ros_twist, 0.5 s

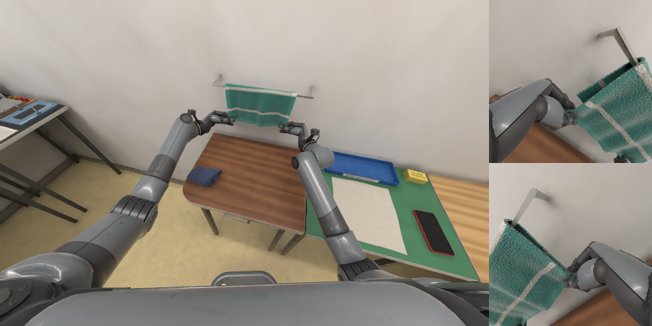R 683 -183 994, 60 79 -11, 78 -61 -13, 0, tips 15 41 125, 24 51 125, 6 51 125, -13 48 121. L 747 41 987, 5 -99 -11, -99 -6 15, 0, tips 16 -40 125, 24 -54 125, 6 -51 126, -13 -48 121. Base. Head -2 52. Camera 126 -2 1443, 62 -2 -78, -3 -100 0

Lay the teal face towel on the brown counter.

right_twist: {linear: {x: -0.028, y: 0.001, z: 0.010}, angular: {x: 0.05, y: 0.09, z: 0.02}}
right_gripper: {position: 0.000}
right_thumb: {thumb_x: 0.000, thumb_y: 0.000, thumb_z: 0.000}
right_index: {index_x: 0.000, index_y: 0.000, index_z: 0.000}
right_middle: {middle_x: 0.000, middle_y: 0.000, middle_z: 0.000}
right_ring: {ring_x: 0.000, ring_y: 0.000, ring_z: 0.000}
left_twist: {linear: {x: -0.028, y: 0.005, z: 0.012}, angular: {x: 0.02, y: 0.11, z: -0.05}}
left_gripper: {position: 0.000}
left_thumb: {thumb_x: 0.000, thumb_y: 0.000, thumb_z: 0.000}
left_index: {index_x: 0.000, index_y: 0.000, index_z: 0.000}
left_middle: {middle_x: 0.000, middle_y: 0.000, middle_z: 0.000}
left_ring: {ring_x: 0.000, ring_y: 0.000, ring_z: 0.000}
cmd_vel: {linear: {x: 0.000, y: 0.000}, angular: {z: 0.000}}
head: {pan: 0.00, tilt: 0.00}
